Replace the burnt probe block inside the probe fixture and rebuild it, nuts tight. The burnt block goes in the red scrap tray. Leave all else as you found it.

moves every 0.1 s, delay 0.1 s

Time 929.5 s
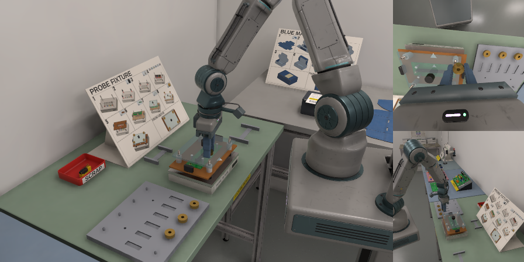C529 R509647485501600500472500404027e561520503

R500509502
R500504500500499500500
hold
hold
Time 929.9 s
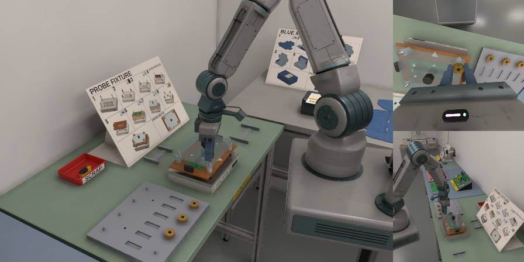C529 R509651486501600500479500402027e560522505

hold
R500504500
R500509500
R500511499
R499509499500504500500
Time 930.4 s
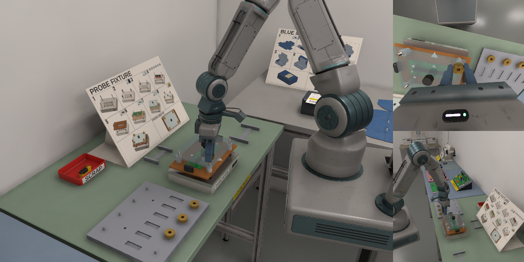C529 R509652486501600500479500402027e558523506

R500506500500525500500
R500502500500547500500
R500501500500560499500
R500501500499563499500
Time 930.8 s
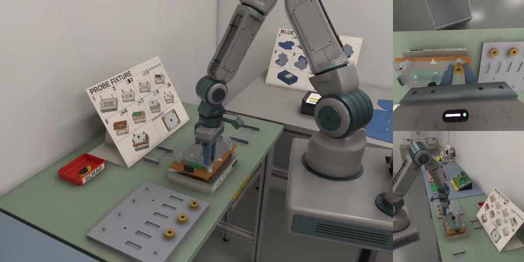C529 R509654486500600500439501420026e555522500

R500501500499563500500
R500501500500563500500
R500501500500563499500
R500501500500564499500
